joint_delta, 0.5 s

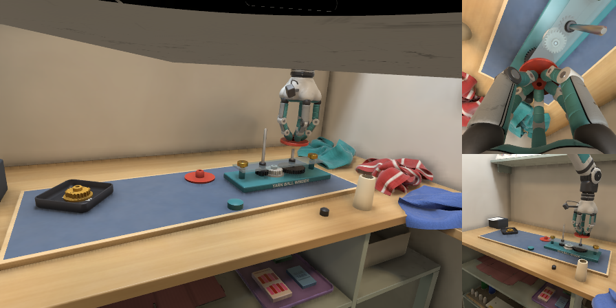R joints 5 61 69 0 50 -10, 723 -54 134, -1 0 -100, 100 9 -1, 17, tips 0 -16 147, 17 -5 147, 10 14 146, -10 13 147, -15 -4 147. Torso joints 861. Camera -28 181 289, 96 -8 -27, -7 -100 5

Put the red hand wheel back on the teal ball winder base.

R499513498498486502485t500512494i484505490m490488491r511488491l517503490
